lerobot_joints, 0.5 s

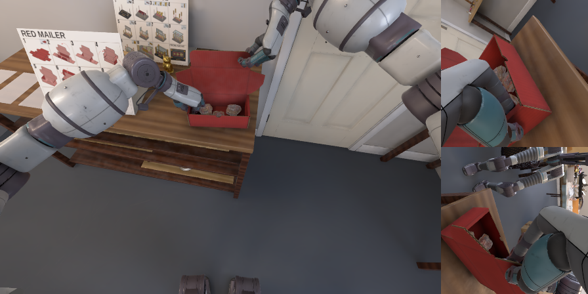R joints 106 33 -66 75 118 -99 -153, 791 -68 1006, 21 67 -71, -96 2 -27, 0, tips 22 46 152, 28 65 155, 5 63 153. L joints 75 47 -51 107 74 -63 -52, 724 134 831, 37 4 -93, 0 100 4, 4, tips 19 -41 153, 25 -64 155, 6 -66 153. Torso joints 407. Base. Camera 216 2 1344, 54 2 -84, 3 -100 0
{"right_j1.pos": 105.7, "right_j2.pos": 32.6, "right_j3.pos": -65.6, "right_j4.pos": 74.8, "right_j5.pos": 118.0, "right_j6.pos": -98.6, "right_j7.pos": -152.5, "right_grip.pos": 0, "right_thumb_x.pos": 21.6, "right_thumb_y.pos": 46.3, "right_thumb_z.pos": 152.5, "right_index_x.pos": 28.2, "right_index_y.pos": 64.7, "right_index_z.pos": 154.7, "right_middle_x.pos": 5.5, "right_middle_y.pos": 63.3, "right_middle_z.pos": 152.9, "left_j1.pos": 75.1, "left_j2.pos": 46.6, "left_j3.pos": -50.7, "left_j4.pos": 107.2, "left_j5.pos": 73.8, "left_j6.pos": -62.9, "left_j7.pos": -51.8, "left_grip.pos": 3, "left_thumb_x.pos": 18.9, "left_thumb_y.pos": -40.7, "left_thumb_z.pos": 152.6, "left_index_x.pos": 25.3, "left_index_y.pos": -64.4, "left_index_z.pos": 154.7, "left_middle_x.pos": 6.3, "left_middle_y.pos": -65.7, "left_middle_z.pos": 153.5, "t1.pos": 406.5, "forward.pos": 0.0, "left.pos": 0.0, "turn_left.pos": 0.0}

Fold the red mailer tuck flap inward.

{"right_j1.pos": 101.6, "right_j2.pos": 41.9, "right_j3.pos": -64.2, "right_j4.pos": 96.0, "right_j5.pos": 101.4, "right_j6.pos": -80.8, "right_j7.pos": -156.3, "right_grip.pos": 0, "right_thumb_x.pos": 23.1, "right_thumb_y.pos": 70.4, "right_thumb_z.pos": 143.4, "right_index_x.pos": 29.2, "right_index_y.pos": 45.8, "right_index_z.pos": 146.7, "right_middle_x.pos": 6.5, "right_middle_y.pos": 60.0, "right_middle_z.pos": 151.8, "left_j1.pos": 75.2, "left_j2.pos": 46.5, "left_j3.pos": -50.8, "left_j4.pos": 107.1, "left_j5.pos": 73.6, "left_j6.pos": -63.0, "left_j7.pos": -51.8, "left_grip.pos": 0, "left_thumb_x.pos": 24.2, "left_thumb_y.pos": -65.0, "left_thumb_z.pos": 144.4, "left_index_x.pos": 28.4, "left_index_y.pos": -45.4, "left_index_z.pos": 146.9, "left_middle_x.pos": 6.3, "left_middle_y.pos": -60.1, "left_middle_z.pos": 150.5, "t1.pos": 406.5, "forward.pos": 0.0, "left.pos": -0.1, "turn_left.pos": 0.0}
